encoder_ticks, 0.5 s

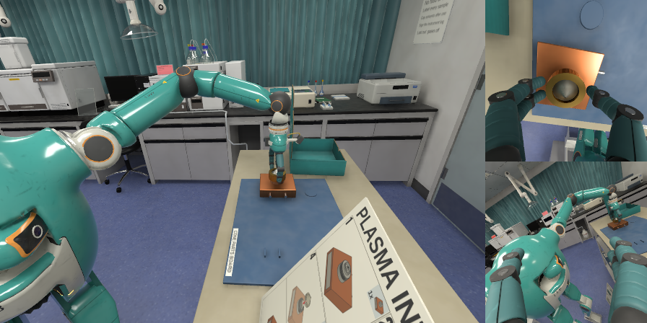R joints 72 42 -6 100 -38 87 -106, 370 -69 1218, -53 84 -9, 80 46 -39, 126, tips 0 -75 146, 12 74 147, -12 74 147. L joints 34 115 -37 80 -61 75 -69, 369 638 948, -1 -1 -100, 59 -81 0, 62, tips 0 40 145, 12 -39 146, -12 -39 146. Torso joints 436. Base. Camera 664 30 1327, -52 73 -44, 83 56 -5
2865,2527,1983,3181,1612,3039,837,126,0,-75,146,12,74,147,-12,74,147,2433,3361,1625,2959,1355,2898,1261,62,0,40,145,12,-39,146,-12,-39,146,436,0,0,2048

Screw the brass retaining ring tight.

2866,2527,1983,3182,1612,3039,838,126,0,-75,146,12,74,147,-12,74,147,2451,3360,1609,2958,1356,2896,2036,63,0,40,145,12,-39,147,-12,-39,146,436,0,0,2048
